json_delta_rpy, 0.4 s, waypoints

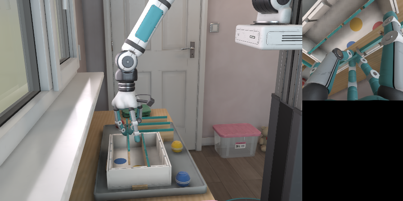R 620 231 874, 1 7 -100, 99 13 2, 1, tips 0 -9 146, 94 -30 143, 5 6 148, -6 7 147, -88 -29 145. Base. Camera 512 1178 1256, 2 -96 -27, -100 -2 -1

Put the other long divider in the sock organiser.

{"arm": {"position": {"x": -1.2, "y": -0.1, "z": -17.1}, "rotation": {"roll": 0.4, "pitch": 0.4, "yaw": 0.0}, "grip": 0.15, "thumb": {"thumb_x": -2.0, "thumb_y": 27.0, "thumb_z": -21.0}, "index": {"index_x": 0.6, "index_y": -0.1, "index_z": -0.5}, "middle": {"middle_x": -20.0, "middle_y": -29.0, "middle_z": -28.0}, "ring": {"ring_x": 16.1, "ring_y": -18.0, "ring_z": -17.9}, "little": {"little_x": -0.1, "little_y": -0.1, "little_z": -0.1}}, "base": {"forward": -0.1, "left": 0.0, "turn_left": 0.0}}
